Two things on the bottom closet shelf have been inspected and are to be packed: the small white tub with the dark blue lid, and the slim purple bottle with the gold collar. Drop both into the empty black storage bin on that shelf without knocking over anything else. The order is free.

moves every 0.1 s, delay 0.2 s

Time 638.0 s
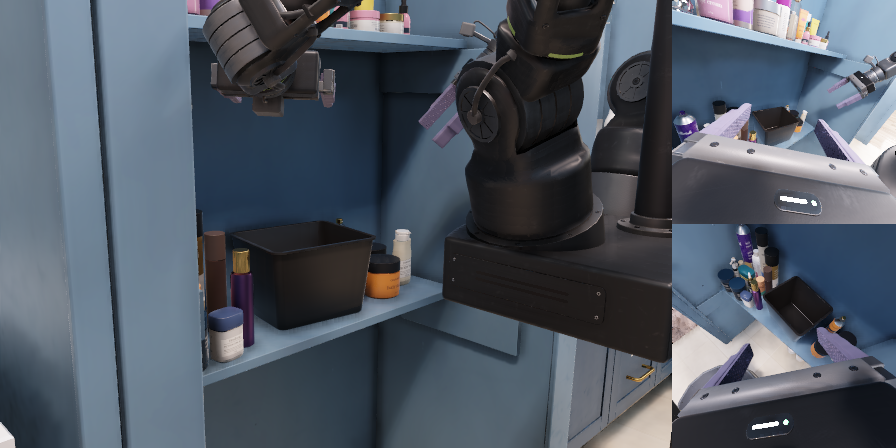C512 R545523553436576511492478597110e649431501 L483504467504520598600504495110e548450372

hold
Le499496504
Le498490510
Le497487514
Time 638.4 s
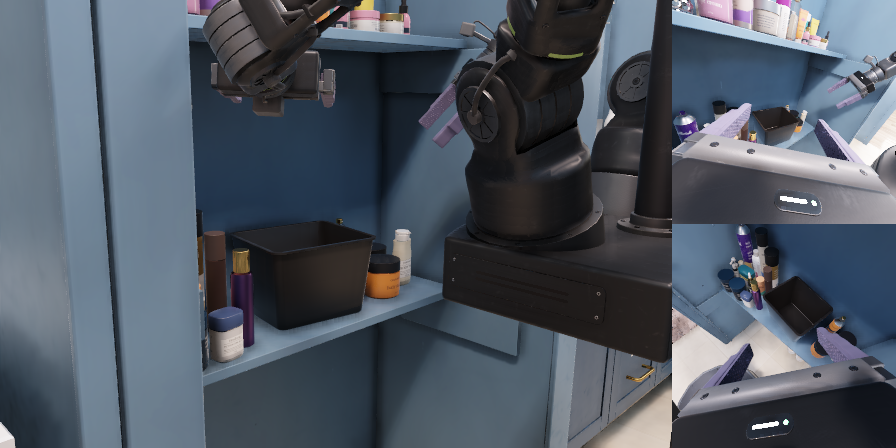C512 R545523553436576511492478597110e649431501 L483504467504520598600504495110e548449373

L501500504499500500460e497488513
L500503512498498500460e498493508
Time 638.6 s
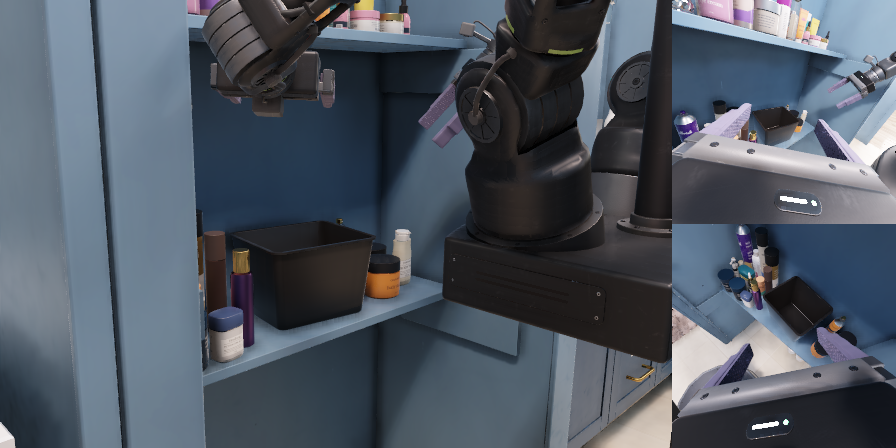C512 R545523553436576511492478597110e649431501 L482505467504520598600504495110e547447376

L499508521497496500467
L497514531494495500500
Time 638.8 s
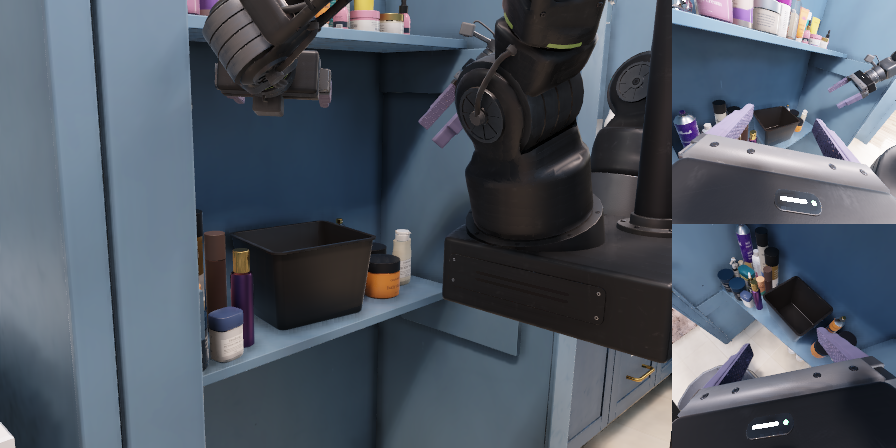C512 R545523553436576511492478597110e649431501 L482506471502522598600504497088e547445378

L492519538491493499500
L485523541490490498500
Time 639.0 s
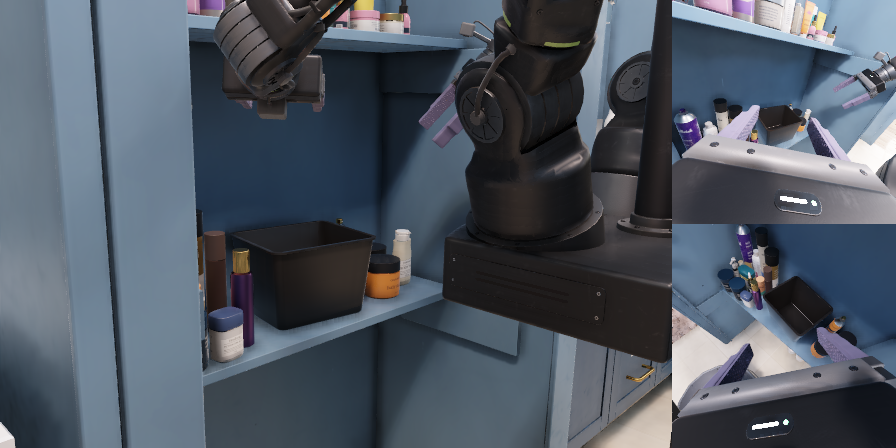C512 R545523553436576511492478597110e649431501 L482508476499526597600504500074e545444379

L481526541489489498500
L480530540488489498500
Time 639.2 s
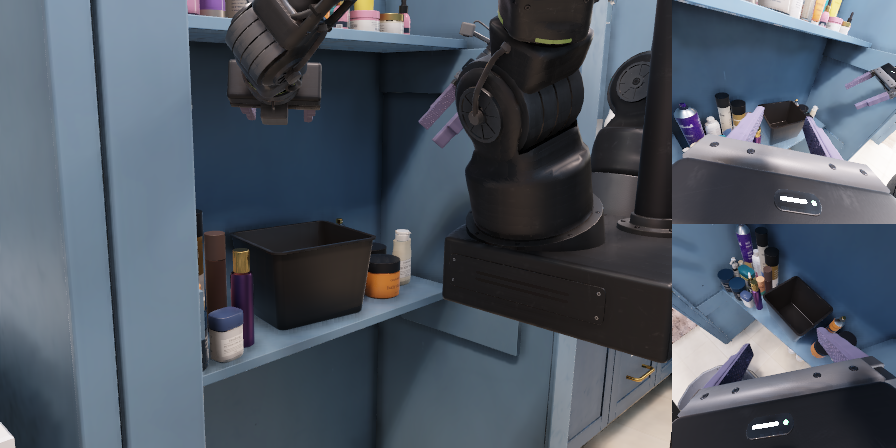C512 R545523553436576511492478597110e649431501 L478513485493533594600502506068e540442383

L481534537489489498500
L484538534489489497500
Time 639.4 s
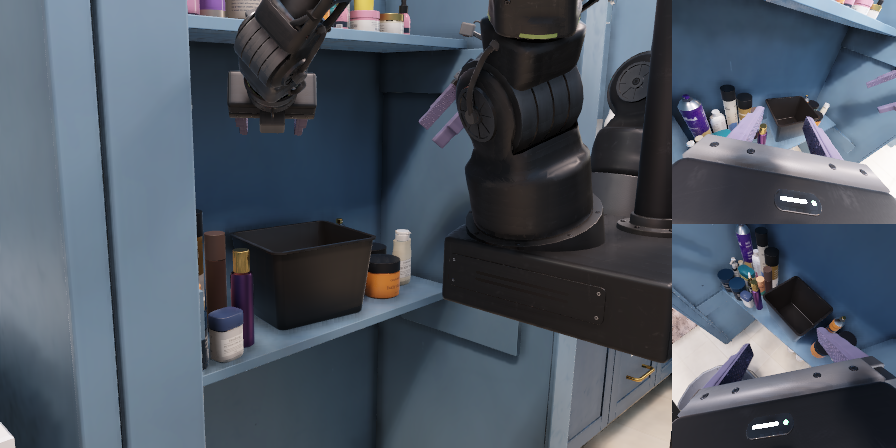C512 R545523553436576511492478597110e649431501 L474520494487541590599501514068e532439389

L486541530489490497500
L487542526491491498500
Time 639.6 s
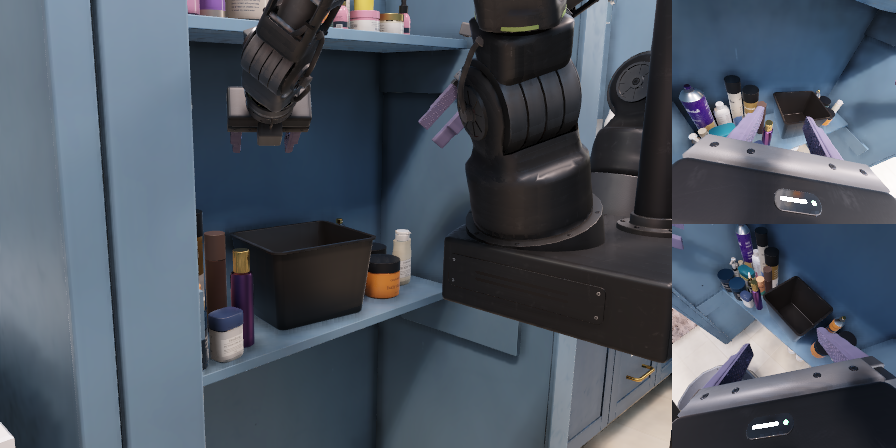C512 R545523553436576511492478597110e649431501 L470528502481549585598500521068e525435401

L488544523492492499500e488497591
L491546521493493499500
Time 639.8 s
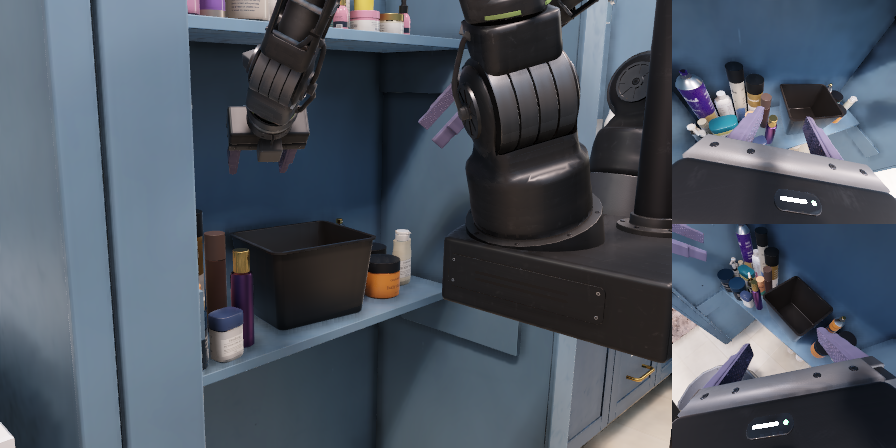C512 R545523553436576511492478597110e649431501 L467540509476557579596500529068e522432422

L492548518495493498500
L493549516496494498500
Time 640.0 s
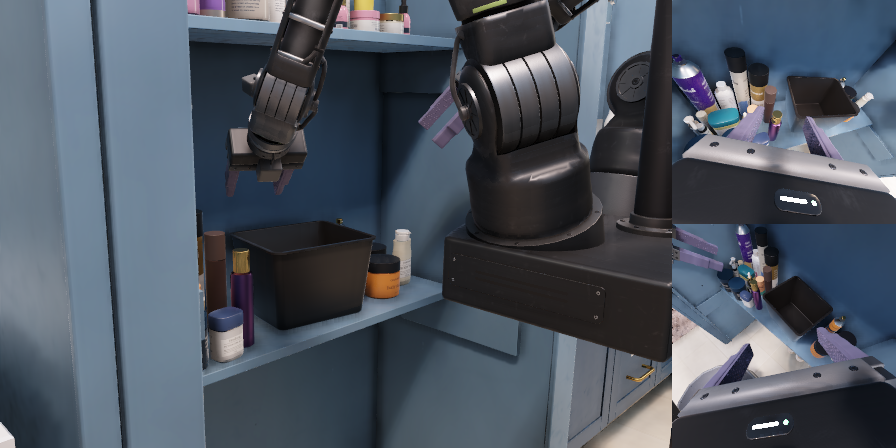C512 R545524553436576511492478597110e649431501 L466551514474561575594500533068e519434440

L494549513497496499500
L495546510498497500500
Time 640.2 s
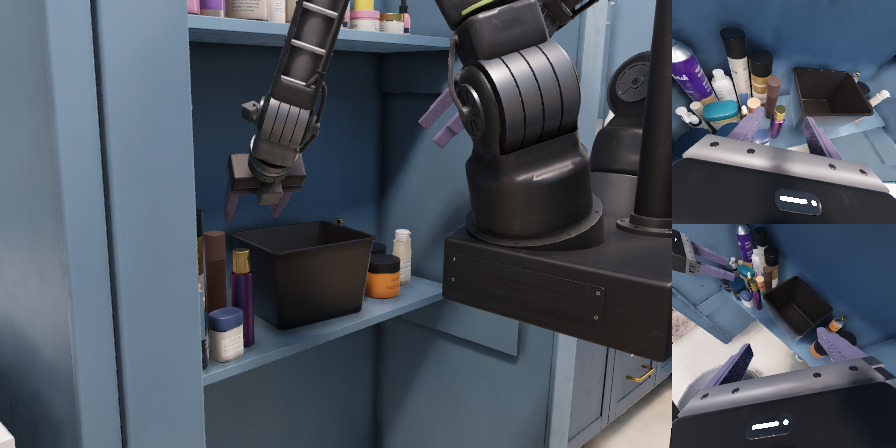C512 R545524553436576511492478597110e649431501 L464559517472563572593500536068e516439455

L497539507498498500500
R501499499 L498528504
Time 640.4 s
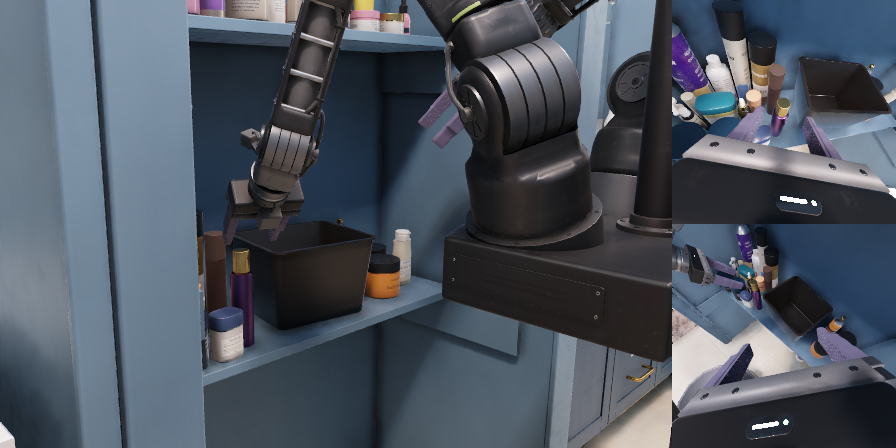C512 R545524553436576511492479597110e649431501 L463570519471565570592500538068e513447466

L499517501500499500500
L499507499
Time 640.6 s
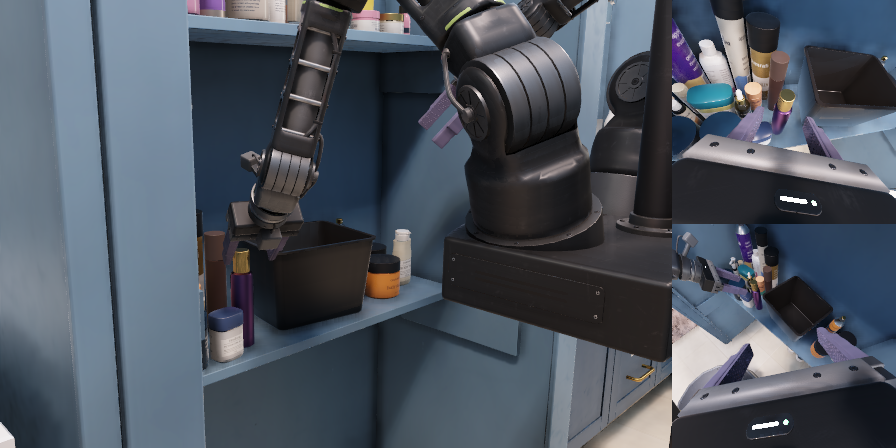C512 R545523553436576511492479597110e649431501 L463578520470566569592500539068e511453472

L500501500
hold
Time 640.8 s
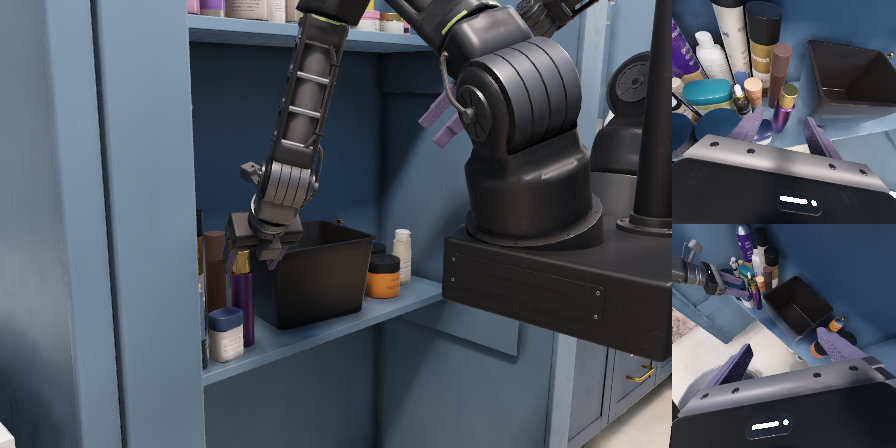C512 R545523553436576511492479597110e649431501 L462579520470566569592500540068e510454473

hold
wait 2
L501498499
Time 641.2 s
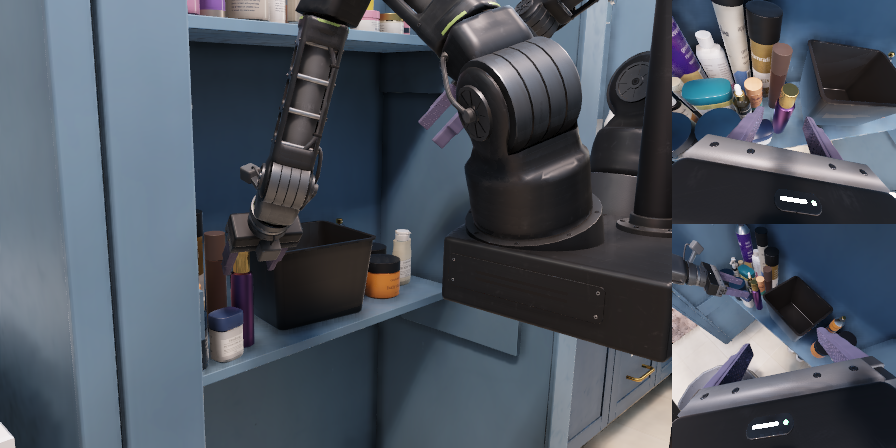C512 R545523553436576511492479597110e649431501 L462579520470566569592500540068e510454473

hold
hold
L498504505
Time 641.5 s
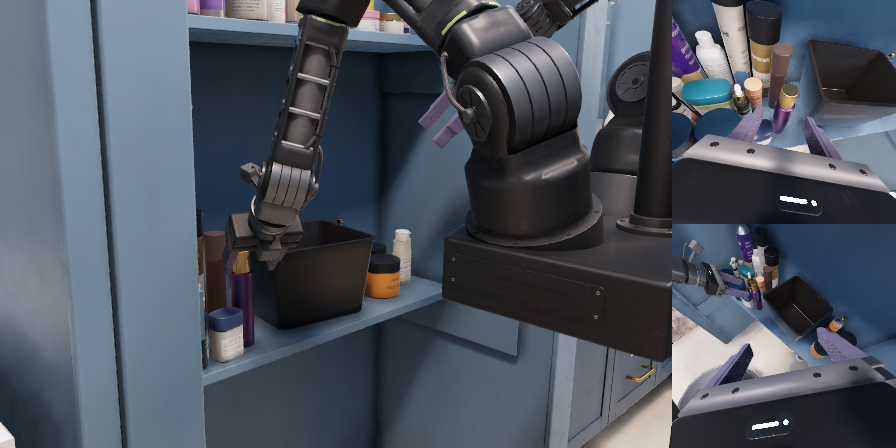C512 R545523553436576511492479597110e649431501 L462579520470566569592500540068e510454473

L495509511
L493515517e498518516
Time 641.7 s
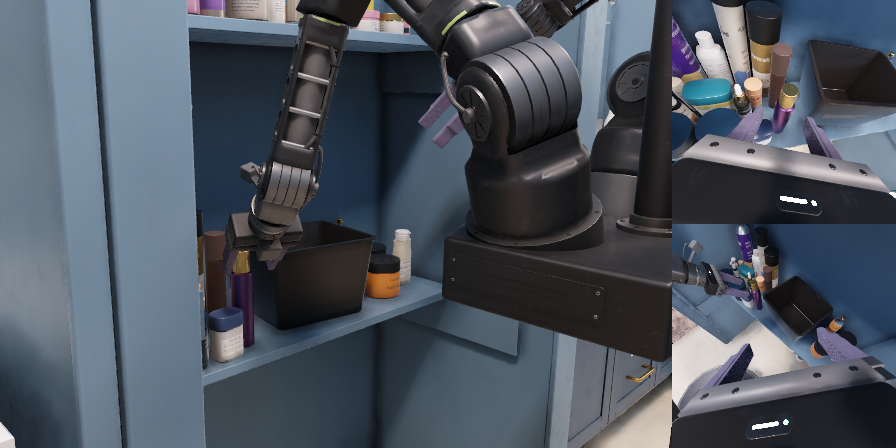C512 R545523553436576511492479597110e649431501 L462580521470566569592500540068e510455474

L491519521e497522518
L492518520e496521514
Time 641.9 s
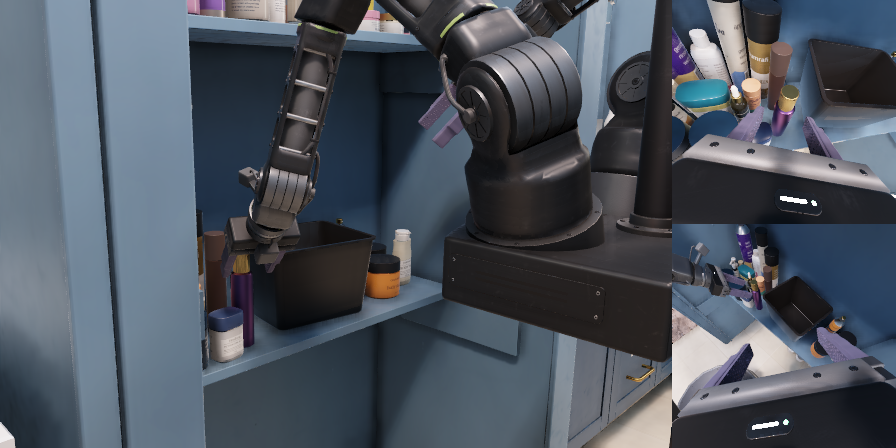C512 R545523553436576511492479597110e649431501 L460584527470566569592500539068e509459477

L493515516e497518511
L495511512e497514508
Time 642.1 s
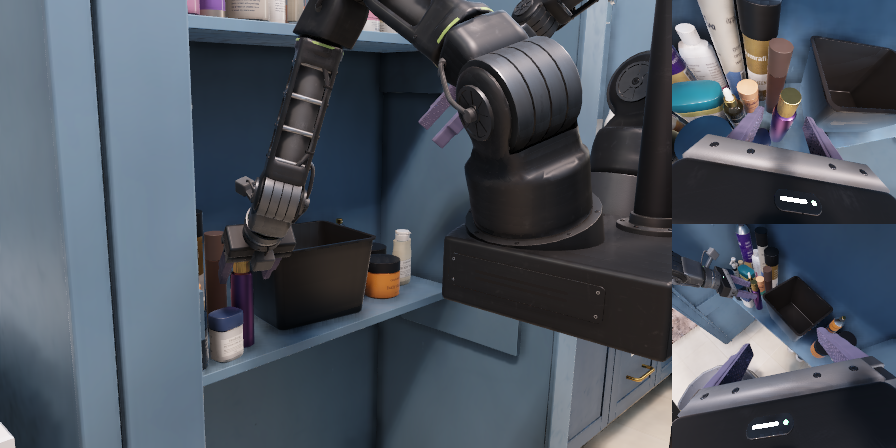C512 R545524553436576511492479597110e649431501 L458588531470566569592500539068e508464480

L496508509e498511506
L498504504
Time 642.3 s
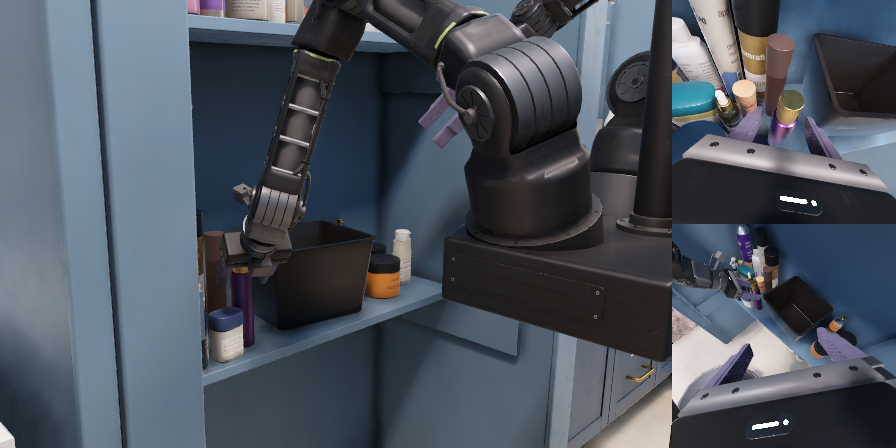C512 R545523553436576511492479597110e649431501 L457590533470566569592500539068e508467482

L500501501
hold
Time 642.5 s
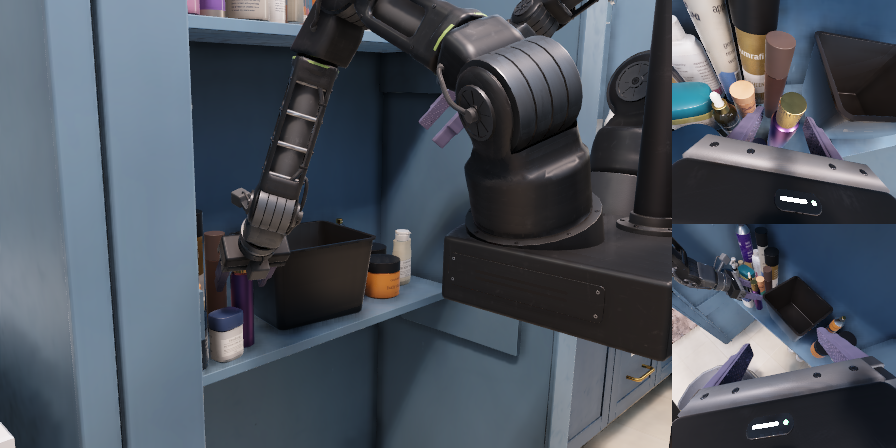C512 R545524553436576511492479597110e649431501 L456592534470566569592500539068e508468483

L501499499500500500460
L500499499500500500460
L500499500500500500460
hold
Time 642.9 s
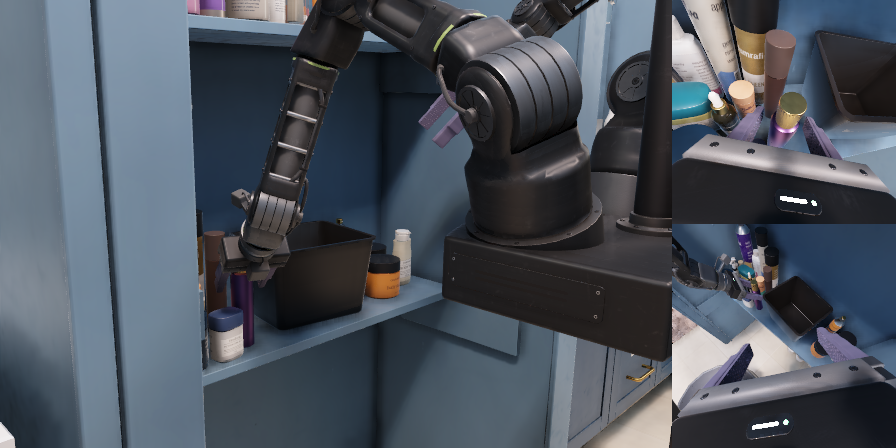C512 R545523553436576511492479597110e649431501 L456592534470566569592500539068e508468483

L501499499501500500460
L501499499501500500460
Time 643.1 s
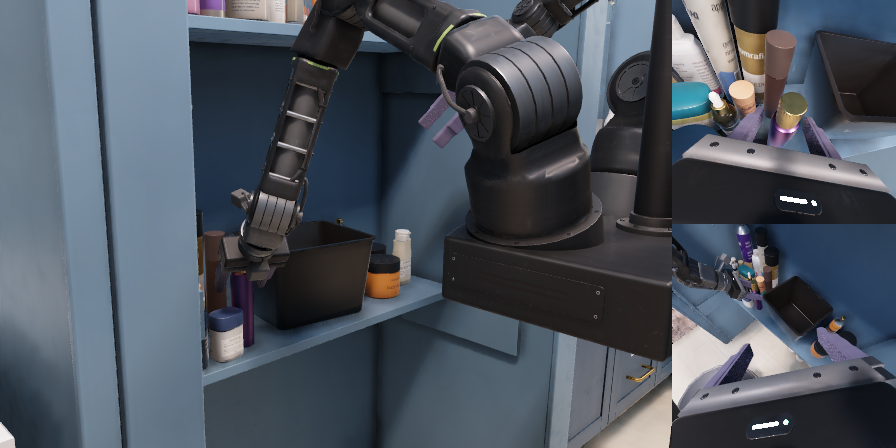C512 R545523553436576511492479597110e649431501 L456592535470566569592500540059e508468483

L500499499500500500460
L500499500500500500490
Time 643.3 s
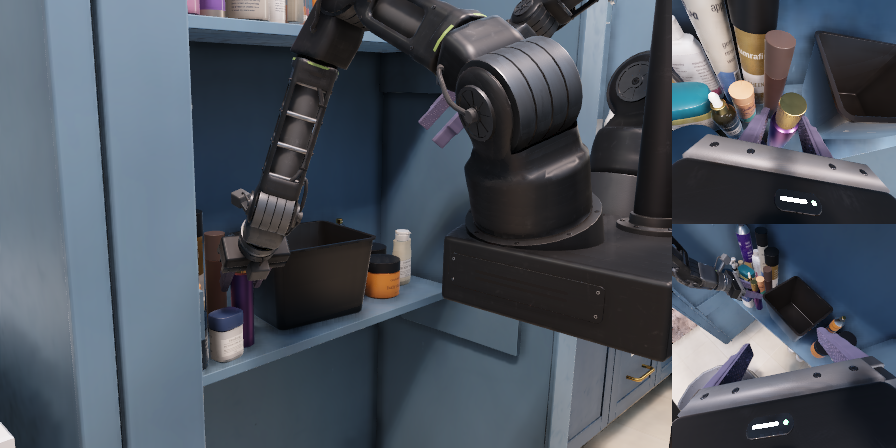C512 R545523553436576511492479597110e649431501 L456592534470565570592500540041e507468483

L500499499500500500490
L500499499500500500490
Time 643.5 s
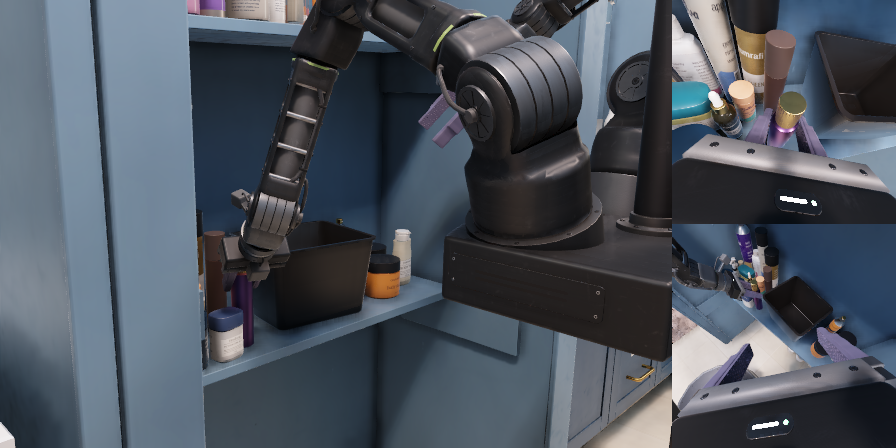C512 R545523553436576511492479597110e649431501 L456592535470565569592500540040e507468483

hold
hold
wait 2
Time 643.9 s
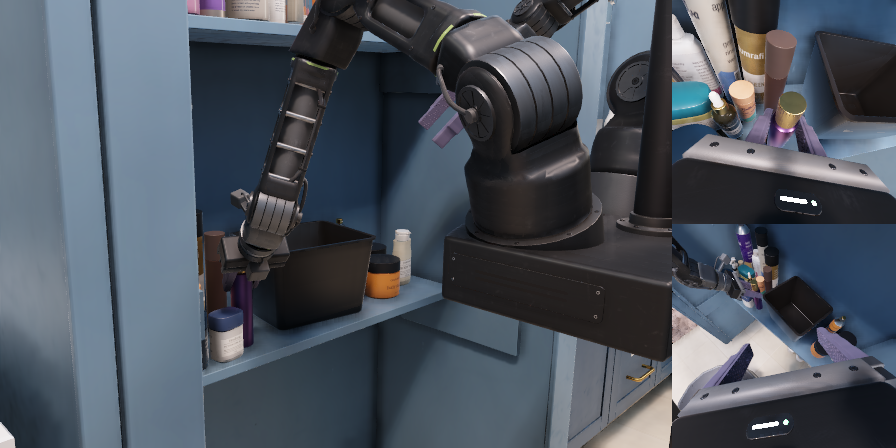C512 R545523553436576511492479597110e649431501 L456592534470566570592500540039e507468483

L501492500
L501482500
L501470499
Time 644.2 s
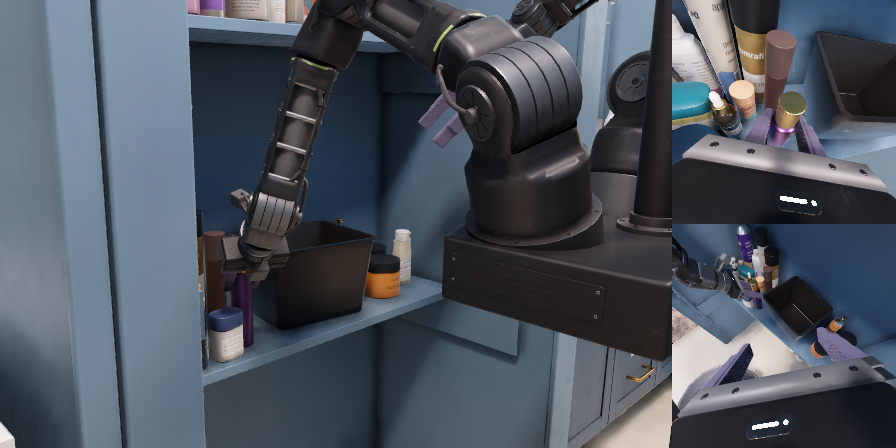C512 R545524553436576511492479597110e649431501 L456591534470566569592500540039e508467482

L500460499
L500453499
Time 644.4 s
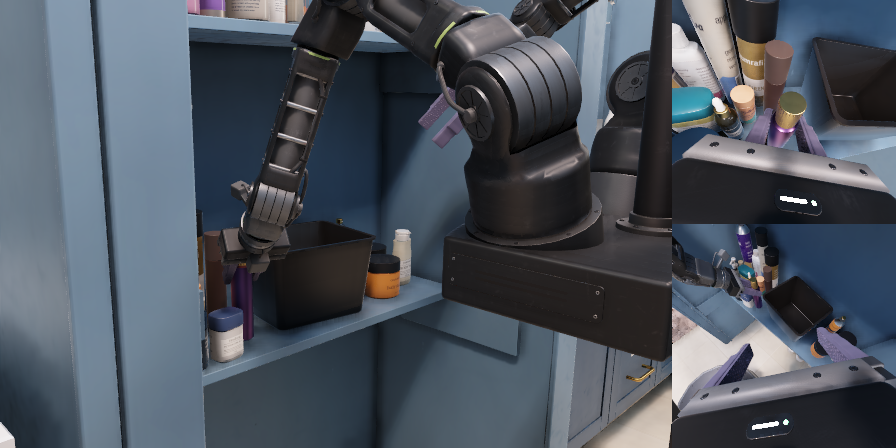C512 R545523553436576511492479597110e649431501 L456584534470566569592500540039e509462479

L501449500e514464471
L502448503
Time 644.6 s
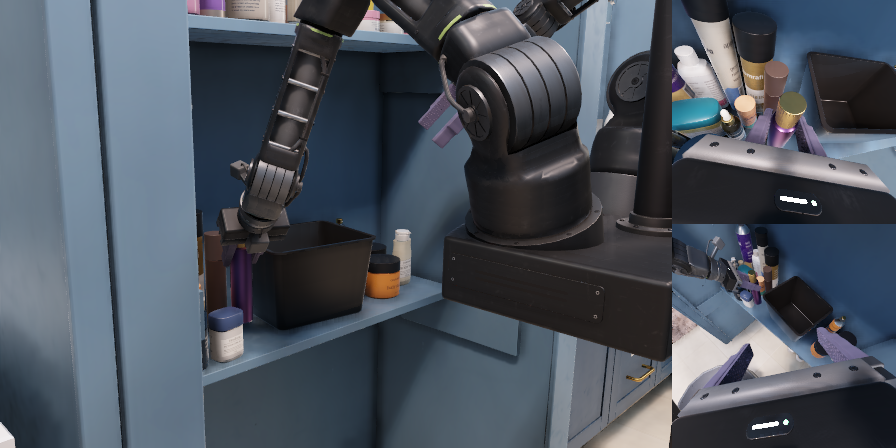C512 R545523553436576511492479597110e649431501 L456571534470566569592500540039e511454473

L504449506
L508453514
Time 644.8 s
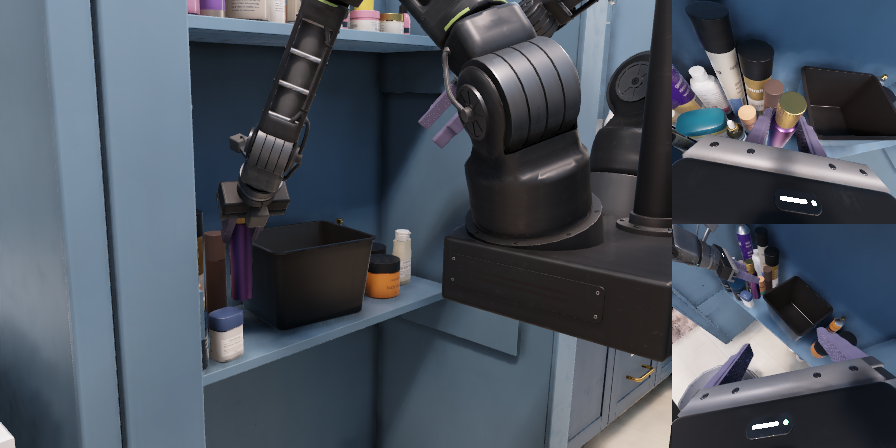C512 R545523553436576511492479597110e649431501 L457560535470566569592500540039e515446466

L514458523
L520469532500499500500
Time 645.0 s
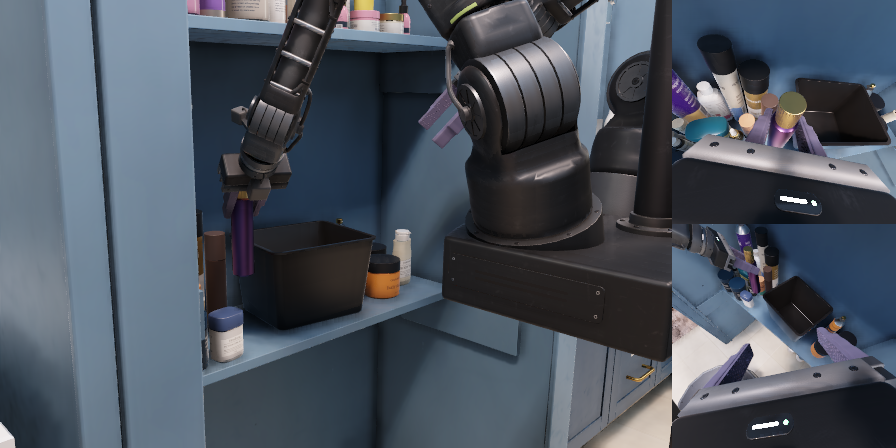C512 R545523553436576511492479597110e649431501 L458553538470566569592500540039e518440459

L524481539500498500500
L526491543
